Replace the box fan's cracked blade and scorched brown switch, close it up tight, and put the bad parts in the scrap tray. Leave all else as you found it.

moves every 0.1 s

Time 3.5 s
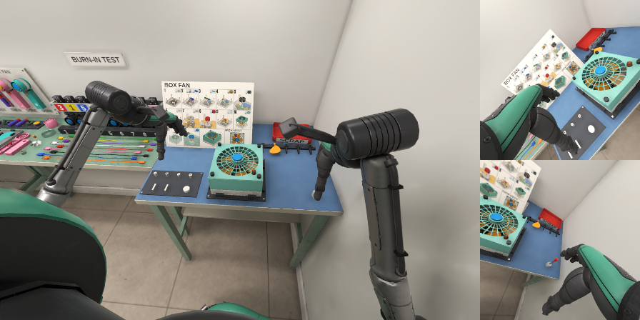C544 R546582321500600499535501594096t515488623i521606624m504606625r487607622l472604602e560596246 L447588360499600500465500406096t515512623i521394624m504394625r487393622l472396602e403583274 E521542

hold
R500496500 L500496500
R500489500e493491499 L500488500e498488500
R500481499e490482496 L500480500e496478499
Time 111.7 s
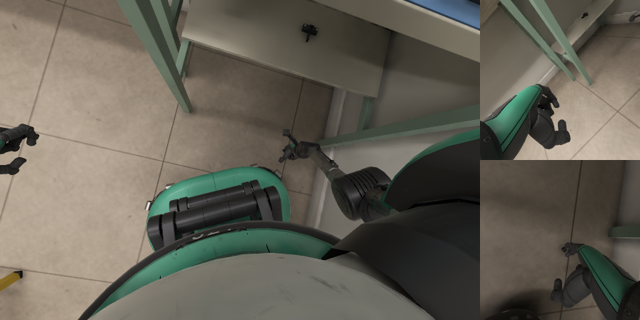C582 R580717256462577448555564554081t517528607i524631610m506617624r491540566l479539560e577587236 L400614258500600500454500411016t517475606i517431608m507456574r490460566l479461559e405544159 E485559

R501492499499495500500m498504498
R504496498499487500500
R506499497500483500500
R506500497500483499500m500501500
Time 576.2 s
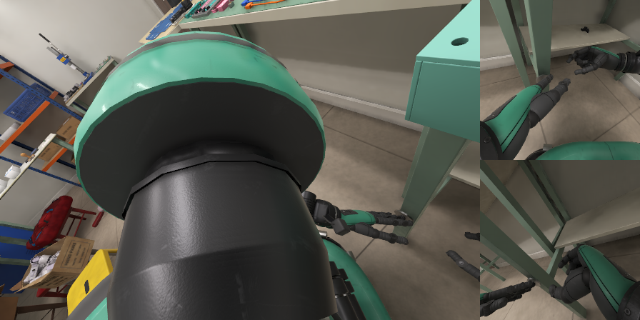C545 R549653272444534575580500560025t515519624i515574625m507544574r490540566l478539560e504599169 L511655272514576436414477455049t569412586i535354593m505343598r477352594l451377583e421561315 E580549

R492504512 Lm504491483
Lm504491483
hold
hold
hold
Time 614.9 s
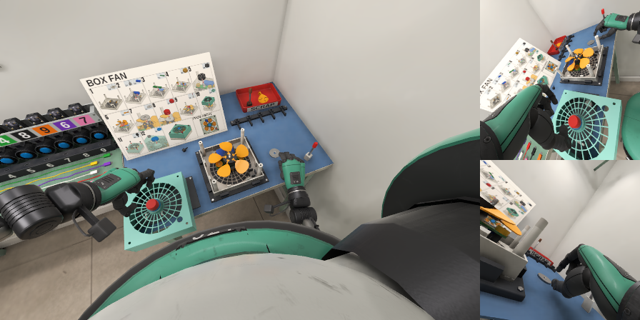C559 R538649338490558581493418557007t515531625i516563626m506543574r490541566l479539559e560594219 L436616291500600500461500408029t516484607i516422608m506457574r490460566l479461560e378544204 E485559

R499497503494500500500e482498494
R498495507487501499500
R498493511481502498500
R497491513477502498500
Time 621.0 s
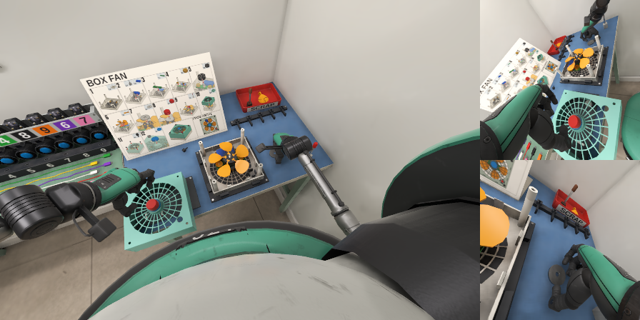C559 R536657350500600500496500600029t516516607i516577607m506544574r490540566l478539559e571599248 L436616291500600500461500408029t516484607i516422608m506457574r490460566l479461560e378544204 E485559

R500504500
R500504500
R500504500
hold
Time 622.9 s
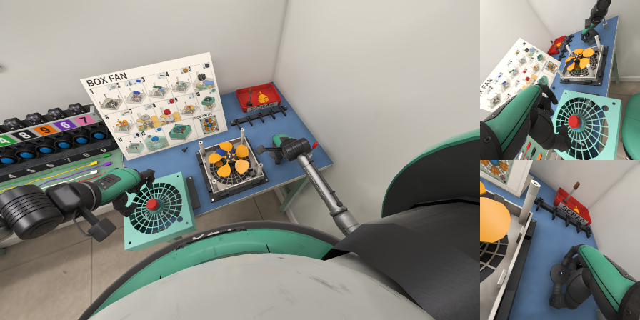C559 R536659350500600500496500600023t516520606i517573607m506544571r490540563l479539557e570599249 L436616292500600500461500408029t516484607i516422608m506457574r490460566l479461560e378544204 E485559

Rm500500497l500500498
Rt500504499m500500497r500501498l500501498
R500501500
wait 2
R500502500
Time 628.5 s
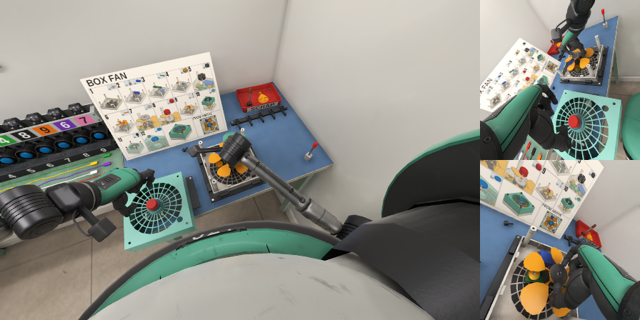C559 R492637335501600500494500600023t516520607i517572608m506545563r490543556l478542551e563599260 L436616291500600500461500408029t516484607i516422608m506457574r490460566l479461560e378544204 E485559

R501505500
R500505500
R500504500
R500503500
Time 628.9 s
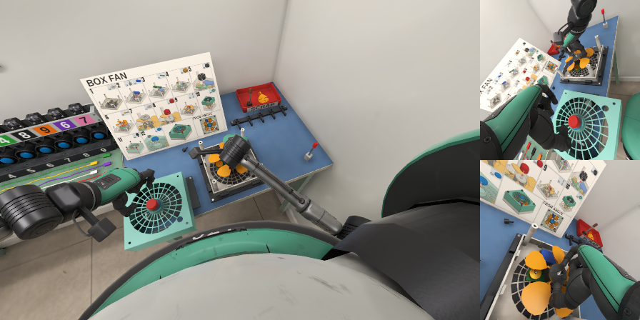C559 R492639335501600500494500600023t516520607i517572608m506545563r490543556l478542551e563600260 L436616291500600500461500408029t516484607i516422608m506457574r490460566l479461560e378544204 E485559

hold
R500500500
hold
hold
hold
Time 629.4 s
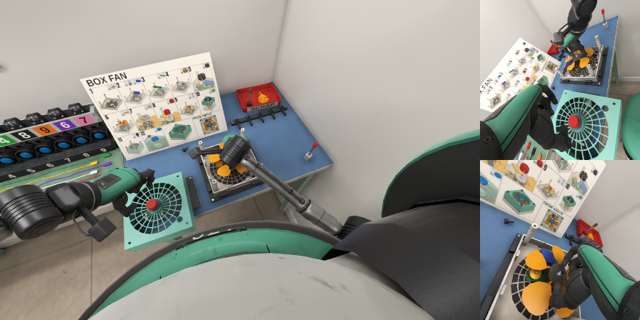C559 R492639335501600500494500600023t516520607i517572608m506545563r490543556l478542551e563600260 L436616291500600500461500408029t516484607i516422608m506457574r490460566l479461560e378544204 E485559

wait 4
R500501500
R500502500500502500500
R500503499500512500500e497499508
R500503499499523500500e494498518
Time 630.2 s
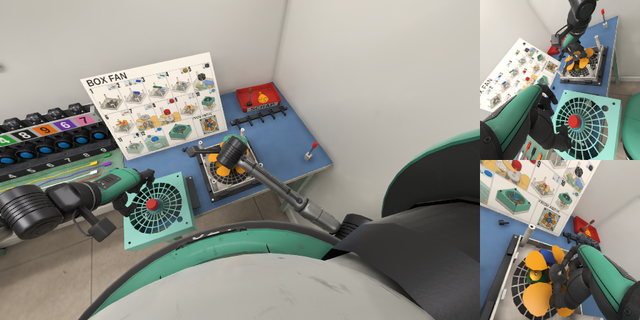C559 R492639335500600500505500600023t516520607i517572608m506545563r490543556l478542551e562599261 L436616292500600500461500408029t516484607i516422608m506457574r490460566l479461560e378544204 E485559

R501503500499529500500e490497523
R501503499499528500500e488496522
R501503500500518499500
hold
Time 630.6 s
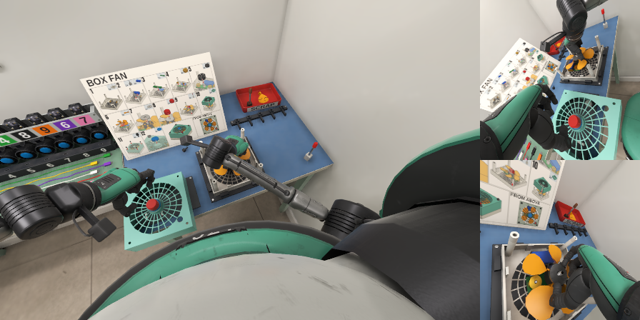C559 R492639334500600500536500593023t516520607i517572608m506545563r490543556l478542551e558598269 L436616291500600500461500408029t516484607i516422608m506457574r490460566l479461560e378544204 E485559

hold
hold
hold
R500500501500500500500
hold
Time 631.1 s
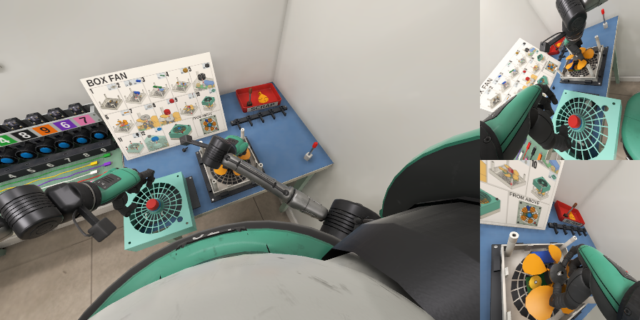C559 R492639335500600500536500593023t516520607i517572608m506545563r490543556l478542551e558598269 L436616291500600500461500408029t516484607i516422608m506457574r490460566l479461560e378544204 E485559

hold
hold
R500500500
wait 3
R500501500t500505499i501495498
R501503500499501500500t500501500i500498500
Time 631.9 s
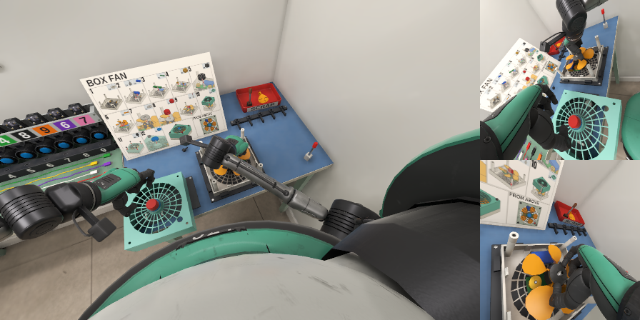C559 R492639334500600500536500593023t516520607i517572608m506545563r490543556l478542551e558598269 L436616291500600500461500408029t516484607i516422608m506457574r490460566l479461560e378544204 E485559

Rt500499500i500501500
R501500500t500498500i500502500
R500487500t499497500i500503500
R502472500i500503500m500500501r500500501
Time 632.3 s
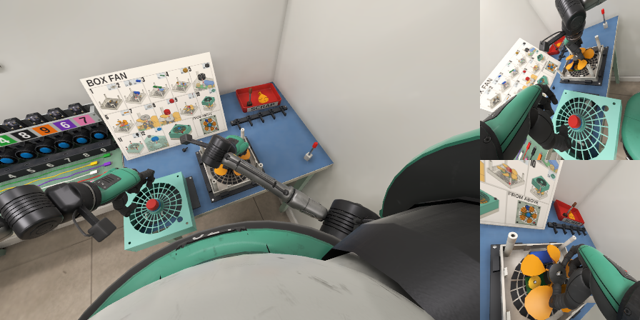C559 R493637334500600499537500593026t516518607i517574608m506545563r490543556l478542551e558598269 L436616291500600500461500408029t516484607i516422608m506457574r490460566l479461560e378544204 E485559

R513464501500501500500t500499500m500499505r500499502l500499501
R527466503500503500500m500498507r500498506l501498505
R542479505500506500500m500499508r500499504l501499504
R551492506500508500500m500500506r501497504l501499503e533497494
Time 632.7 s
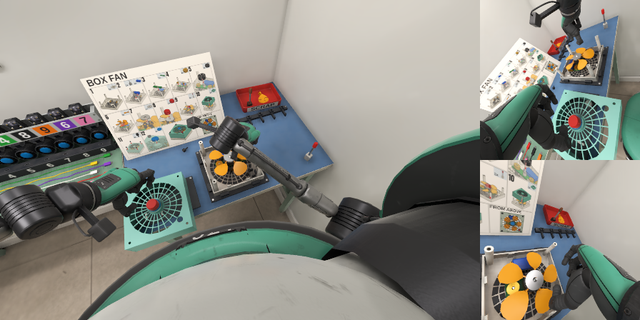C559 R503624336500600500542500591027t516517607i517576608m506543570r490541561l478540555e563598269 L436616291500600500461500408029t516484607i516422608m506457574r490460566l479461560e378544204 E485559

R555498506500508500500r501498504l501499504
R556499507500508500500m500500502r500499503l500499504
R555499507500508499500l500500503
R555499507500509499500m500500501r500501501
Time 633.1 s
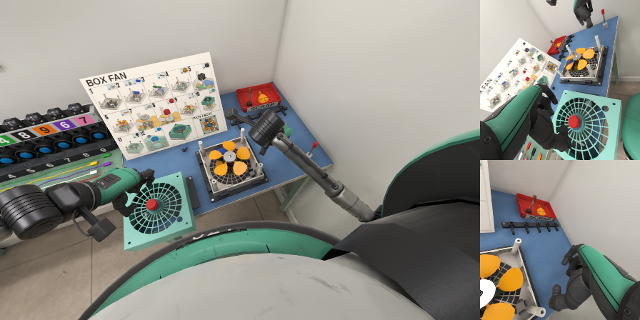C559 R527624339500600499552501585027t516517607i517576608m506543574r490539564l478539559e578595264 L436616291500600500461500408029t516484607i516422608m506457574r490460566l479461560e378544204 E485559

R555499507500509500500r500501501e530489487
R555499507500508500500r500501501e529488487
R555499507501508500500r500500501e526488487
R554500507501508500500e523489487
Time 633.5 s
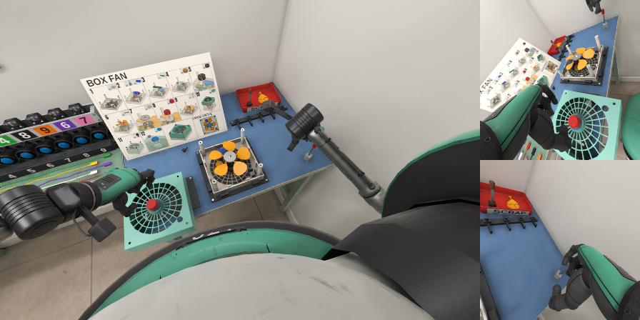C559 R551624342499600500563501578027t516517607i517576608m506543574r490540566l479539559e590591258 L436616291500600500461500408029t516484607i516422608m506457574r490460566l479461560e378544204 E485559

R548500506500508499500e518490489
R540502505500507499500e512492492
R525510503
R511516502
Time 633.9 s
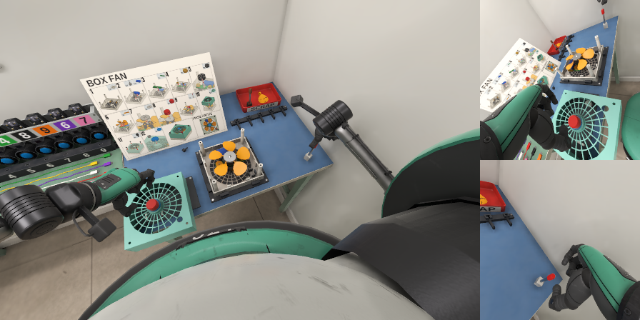C559 R568626344500600500569500572027t516517607i517576608m506543574r490540566l479539559e596587254 L436616291500600500461500408029t516484607i516422608m506457574r490460566l479461560e378544204 E485559

R503511500
hold
R499500500
hold
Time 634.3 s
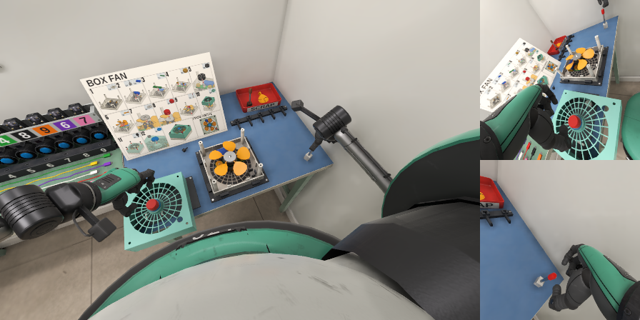C559 R569629344500600500569500572027t516517607i517576608m506543574r490540566l479539559e596587253 L436616291500600500461500408029t516484607i516422608m506457574r490460566l479461560e378544204 E485559

hold
hold
R499507500t501506500i500495500
R499515500
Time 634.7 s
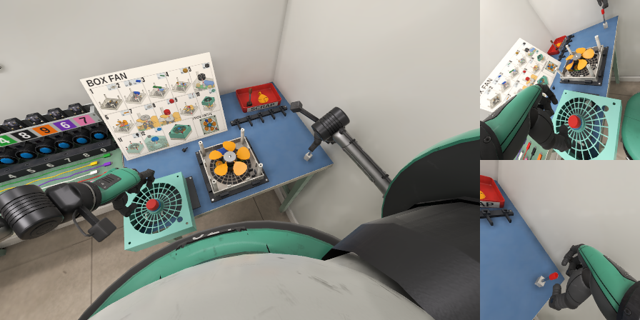C559 R568631344500600500569500572023t516520607i517573608m506543574r490540566l479539559e596588253 L436616291500600500461500408029t516484607i516422608m506457574r490460566l479461560e378544204 E485559

R500518500i501495500
R500516500t500502499i500495500
R500510500i500495500
Rt500501500i500495500
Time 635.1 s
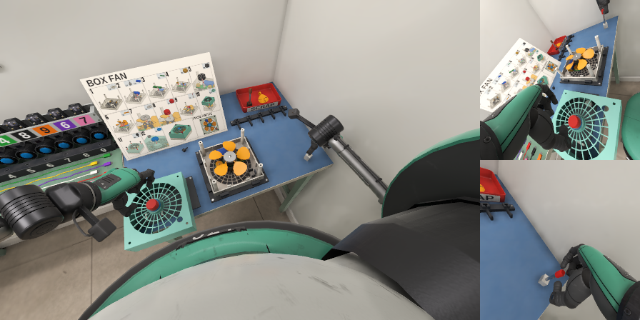C559 R568636344500600500569500572017t517524606i517567608m506543574r490540566l479539559e594588252 L436616291500600500461500408029t516484607i516422608m506457574r490460566l479461560e378544204 E485559

Rt501503500i501495500
Rt501504500i501495500
Rt501504500i501495500
Rt500504500i500495500
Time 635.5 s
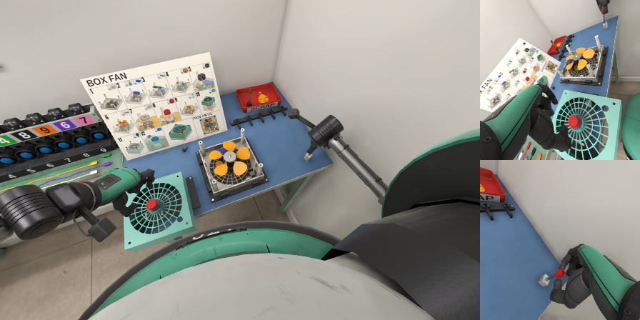C559 R568636344500600500569500572009t518528606i518561608m506543574r490540566l479539559e594588252 L436616291500600500461500408029t516484607i516422608m506457574r490460566l479461560e378544204 E485559

Rt500504500i500495500
Rt500504500i500495500
Rt500504500i501495500
Rt500500499i500498499
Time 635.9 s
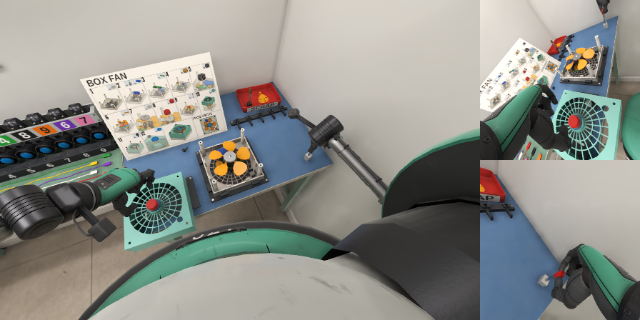C559 R568636344500600500569500572004t517531607i519557609m506543574r490540566l479539559e594588252 L436616291500600500461500408029t516484607i516422608m506457574r490460566l479461560e378544204 E485559

Rt501504497i501495496m500500498r500500498l500500499
R500499500t501508496i501493495m500500497r500500497l501500497
R500489499t501508496i502492495m500500497r500500497
R500477499t500508497i502490495m500500497r500500497l501501497
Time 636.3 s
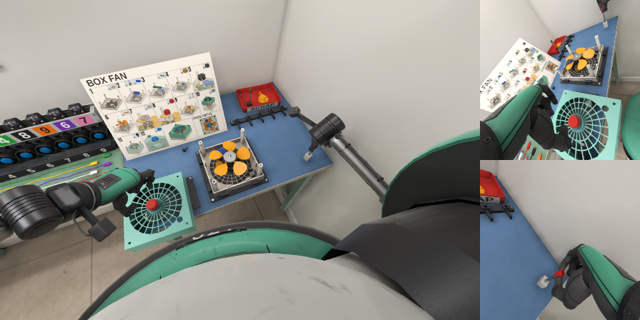C559 R568633344500600500569500572002t518533606i519557608m506544571r490540563l479539557e595588252 L436616291500600500461500408029t516484607i516422608m506457574r490460566l479461560e378544204 E485559

R500473500t500508496i502489494m500500497r500500497
R500476500m500500497r500500497l500500498e505497506
R499486500m500500497r500500497l500500498
hold
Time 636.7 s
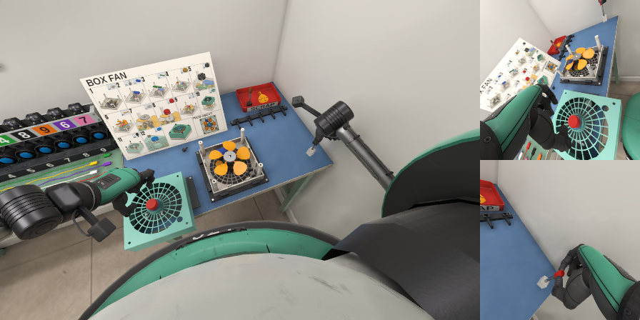C559 R568625344500600500569500572002t518533606i518557608m506544567r491540559l479540554e596587254 L436616291500600500461500408029t516484607i516422608m506457574r490460566l479461560e378544204 E485559

Rm500500497r500501498l500501498
hold
R500499500
Rm500501498r499501499l500501499
hold
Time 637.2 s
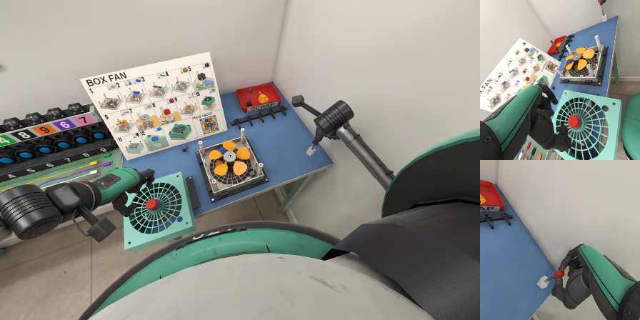C559 R568625344500600500569500572002t518533606i518557608m506544564r490541557l478541552e596587254 L436616291500600500461500408029t516484607i516422608m506457574r490460566l479461560e378544204 E485559

hold
R500485500r500501499l500500499
R500468499
R498456499
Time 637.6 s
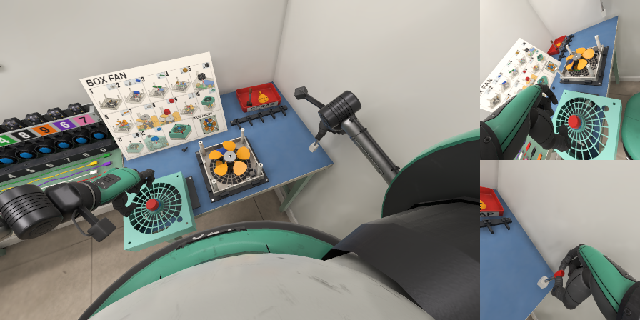C559 R568616344500600500569500572002t518533606i518557608m506545563r490542556l478542551e597587255 L436616291500600500461500408029t516484607i516422608m506457574r490460566l479461560e378544204 E485559

R495455498500498500500
R486469496500491500500e505494510
R478487493500485500500
R473497492500482500500
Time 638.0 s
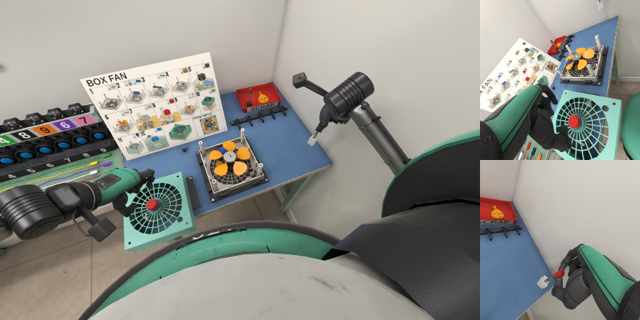C559 R561606342500600501558500582002t518533606i518557608m506545563r490542556l478542551e598585259 L436616291500600500461500408029t516484607i516422608m506457574r490460566l479461560e378544204 E485559

R471500491500481500500
R471500491501480500500
R471500491501481500500
R471501492501481500500
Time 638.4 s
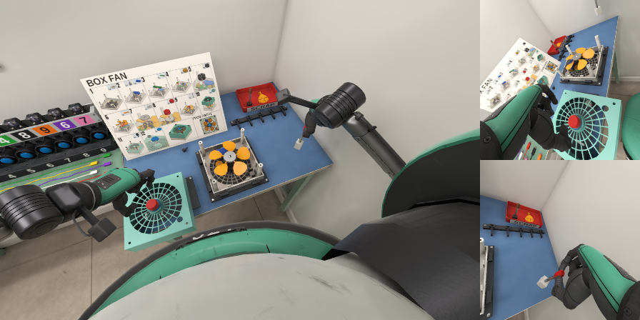C559 R549605338500600502532498595002t518533606i518557608m506545563r490542556l478542551e600584258 L436616291500600500461500408029t516484607i516422608m506457574r490460566l479461560e378544204 E485559

R471500492501481500500
R471500491500481500500e505495504
R471500491500481500500e504496506
R471500491501481501500e502497506
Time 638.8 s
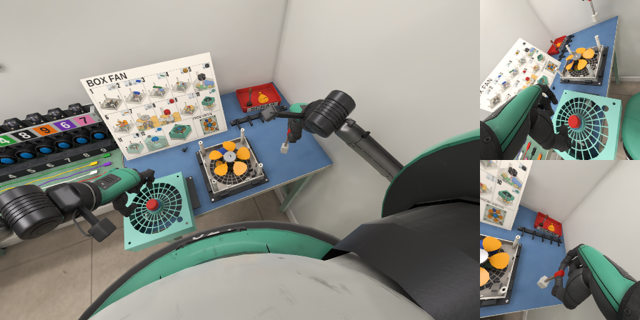C559 R536606335500600502504498600002t518533606i518557608m506545563r490542556l478542551e601582260 L436616291500600500461500408029t516484607i516422608m506457574r490460566l479461560e378544204 E485559

R471500492501481501500e501499506
R471499492501481500500e499499508
R472499492501482500500
R472500491500482501500
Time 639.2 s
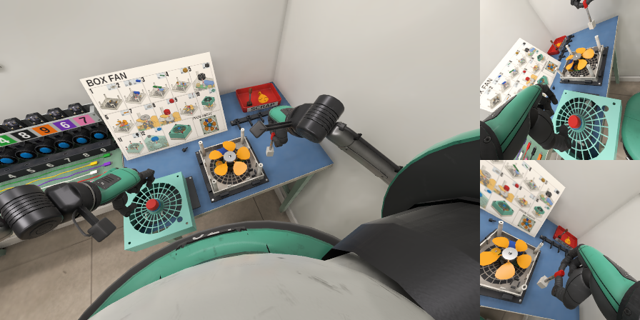C559 R524605331499600504476496597002t518533606i518557608m506545563r490542556l478542551e601582263 L436616291500600500461500408029t516484607i516422608m506457574r490460566l479461560e378544204 E485559

R472500491500481501500
R472500492501481500500
R475502493501483500500
R483510495500489501500
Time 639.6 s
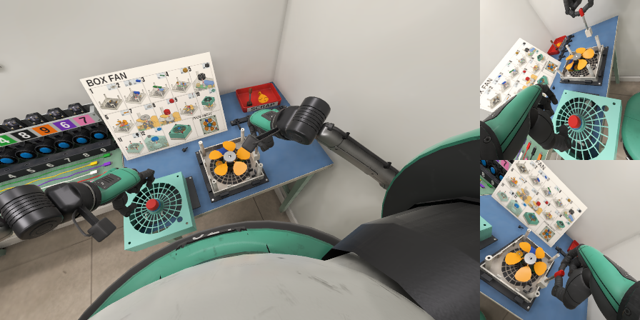C559 R512606328498600504452495588002t518533606i518557608m506545563r490542556l478542551e599583267 L436616291500600500461500408029t516484607i516422608m506457574r490460566l479461560e378544204 E485559

R491519498500494501500
R496525499
R499528500
R501528500
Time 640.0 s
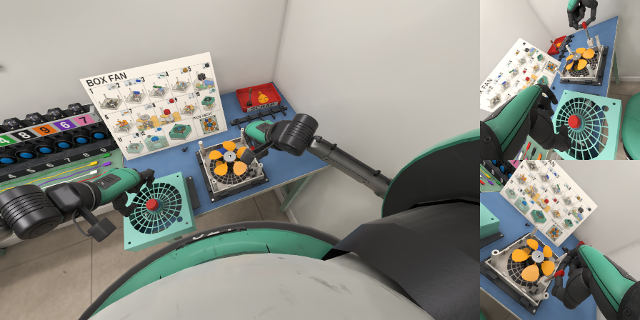C559 R511617327498600504449495586002t518533606i518557608m506545563r490542556l478542551e599584265 L436616291500600500461500408029t516484607i516422608m506457574r490460566l479461560e378544204 E485559

R502526500
R502524499
R503520498
R502511499t499507497r500501499
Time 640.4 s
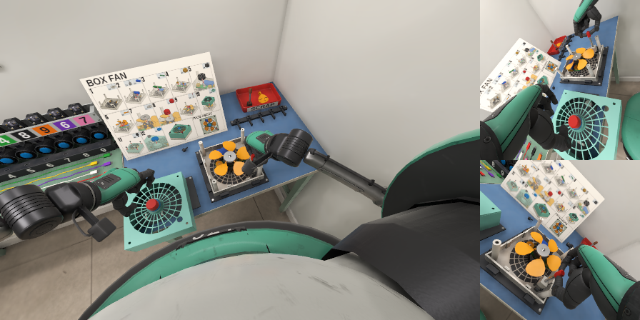C559 R512627327498600504449495586002t518533606i518557608m506545563r490542556l478542551e599584261 L436616291500600500461500408029t516484607i516422608m506457574r490460566l479461560e378544204 E485559

R501504500
R500500500
hold
hold
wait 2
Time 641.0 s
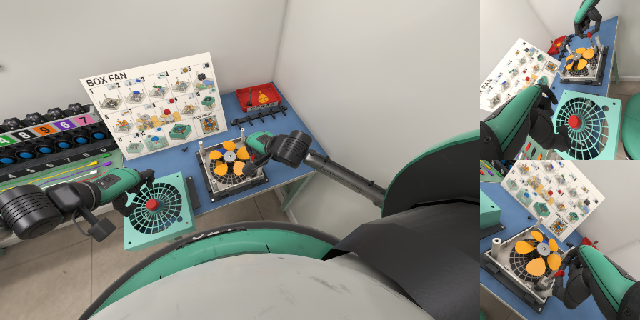C559 R512627327498600504449495586002t517533607i518557609m506545563r490543556l478542551e599584261 L436616291500600500461500408029t516484607i516422608m506457574r490460566l479461560e378544204 E485559

R501502500500502500500
R502503500500504500500
R502503500t501507496i503488492
hold
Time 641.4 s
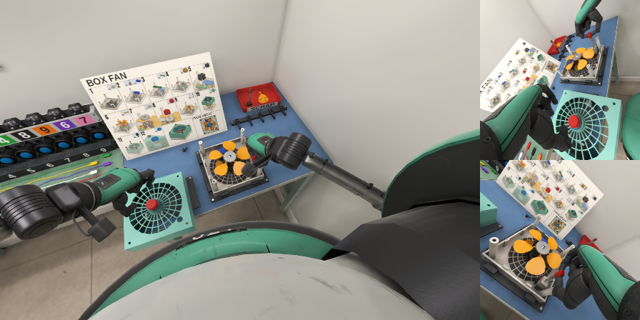C559 R512628327498600504452495588002t517533606i518557608m506545563r490543556l478542551e599585260 L436616291500600500461500408029t516484607i516422608m506457574r490460566l479461560e378544204 E485559

R500502500
R500504500
R500505500
R500506500
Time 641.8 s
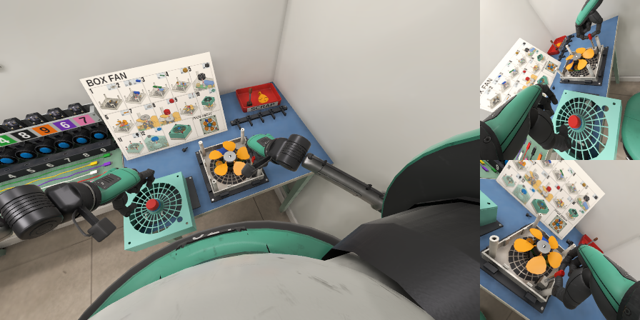C559 R512630327498600504452495588002t518533606i518557608m506545563r490543556l478542551e598585259 L436616291500600500461500408029t516484607i516422608m506457574r490460566l479461560e378544204 E485559

R500506500
R500505500
R500505500
R500505500
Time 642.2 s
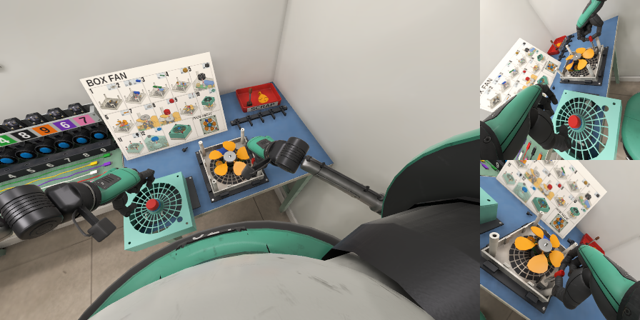C559 R512633327498600504452495588002t518533606i518557608m506545563r490543556l478542551e598585259 L436616291500600500461500408029t516484607i516422608m506457574r490460566l479461560e378544204 E485559

R500504500
R500503500
R500500500
hold
hold
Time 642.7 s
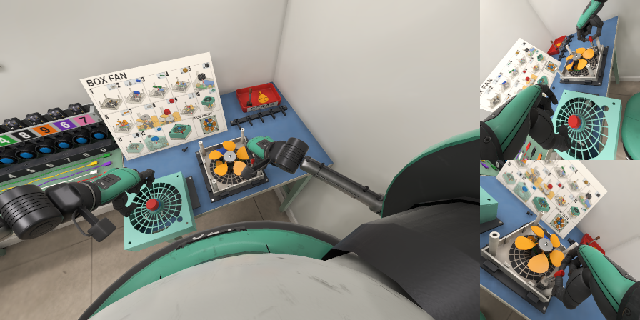C559 R512633327498600504452495588002t518533606i518557608m506545563r490543556l478542551e598585259 L436616291500600500461500408029t516484607i516422608m506457574r490460566l479461560e378544204 E485559

hold
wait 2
Li500500501
Lt501503506i500495508m499500508
Lt502512514i502485516m499495527
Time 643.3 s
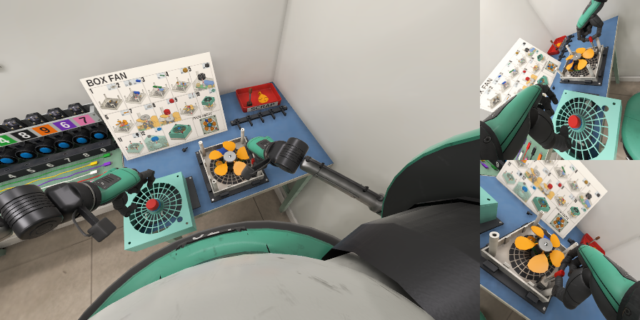C559 R512633327498600504452495588002t518533606i518557608m506545563r490543556l478542551e598585259 L436616291500600500461500408033t517486611i516418614m505457580r490460566l479461560e378544204 E485559

Lt499521515i504474513m499462546
Lt498522509i505477505m502440539
Lt501516502m502446520
Lt500506500i502501501m499477503
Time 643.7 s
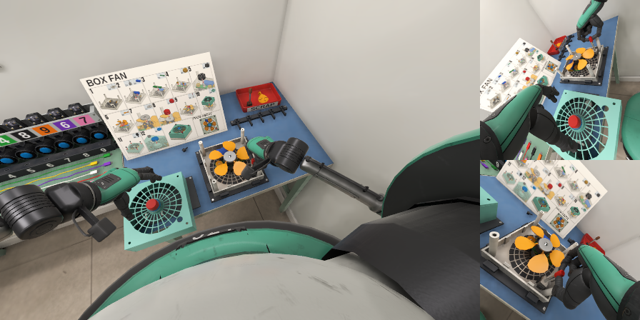C559 R512633327498600504452495588002t518533606i518557608m506545563r490543556l478542551e598585259 L436616291500600500461500408096t517510624i521391623m507400625r490460566l479461560e378544204 E485559

Lt499503499i503503501m500490499
Li502502501m499495500
Lm500495500
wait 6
Rt500506497i502490494 Lt500494501i500505501m500502500
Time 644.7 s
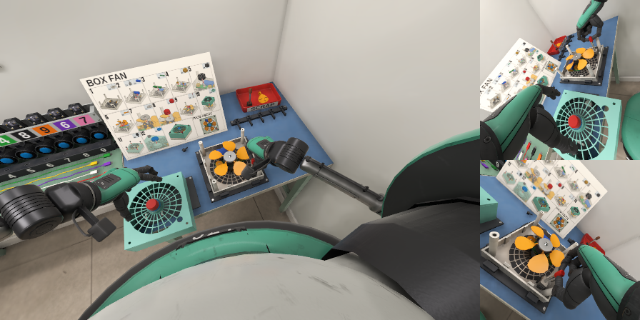C559 R512633327498600504452495588002t518533606i518557608m506545563r490543556l478542551e598585259 L436616291500600500461500408096t515512623i524394624m506394625r490460566l479461560e378544204 E485559

R500500500500501500500t500502499i501496498 Lt500487502i500511501m500507500
Rt500499500i500501500 Lt500483501i500515501m500512500
Lt500486500i500512500m500512500
Rt500498500i500502500 Lt500488500i500512500m500512500
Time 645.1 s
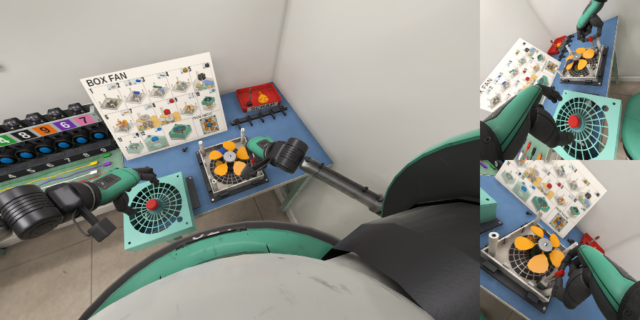C559 R512633327498600504453495588004t518532606i518559609m506545563r490543556l478542551e598586258 L436616291500600500461500408069t515493624i524411625m506407625r490460566l479461560e378544204 E485559

R500498500t500497500i500502500 Li500511500m500512500
R500487499t500495500i499505499m500500501r500500501 Lt500494500i500505500m500512500
R500475500t499490500i498511499m500499505r500499502l500499501 L500501500i500504500m500505500
R501471504500502500500t499492501i498511499m500498507r500498506l501498505 L500506499t499500500i500501500m500499500
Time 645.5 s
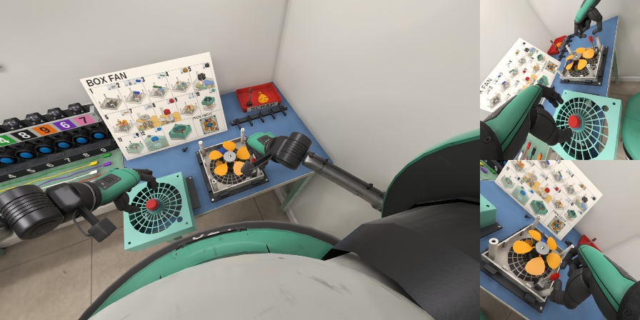C559 R512626327498600504453495588016t517524606i517567608m506544566r490542557l478541551e598585259 L436617291500600500461500408053t515487624i524420625m506418625r490460566l479461560e378544204 E485559

R503474508499505500500t499496500i499507500m500499507r500499504 L500512499t500495500i500504500m500501500l500500499
R504483512499511500500m500500506r500499506 L500516500t500499500i500501500m500503500
R506491516499515500500r500499505l500500504 L500515500t500495500i500503500
R507496518499517500500 L500510500t500501500i500499500
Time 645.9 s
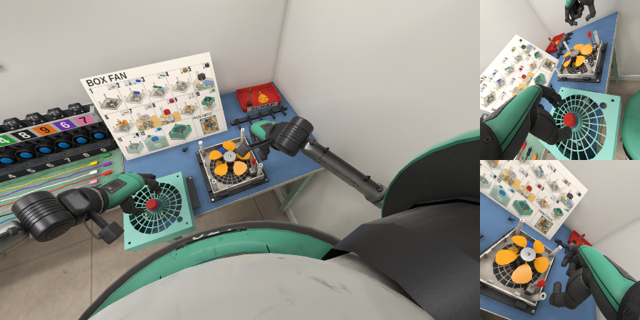C559 R515620333498600503469497595020t517522606i517572608m506543573r490540565l479539557e595587262 L436623291500600500461500408047t515483624i523422625m506420625r490460566l478461559e380550202 E485559

R507497519499518500500l500499502
R507498519499518500500r500500501l500500501 Ll500500501
R508498519499518499500
R508498519499518499500 Lt500501500
